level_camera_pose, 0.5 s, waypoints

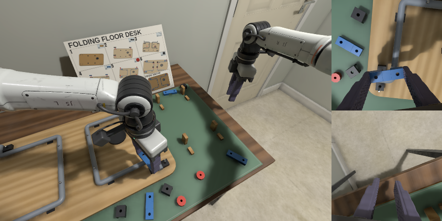R 281 460 503, 1 100 -1, -7 -1 -100, 31. L -55 453 210, 0 100 0, -66 0 75, 67. Base. Camera 540, 0 74 67, 100 0 0
R570615376501600499493499400031 L486613303500600500434500575067 B500500500

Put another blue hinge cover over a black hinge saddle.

R570615376500600500493500400031 L457612315500600500414499551059
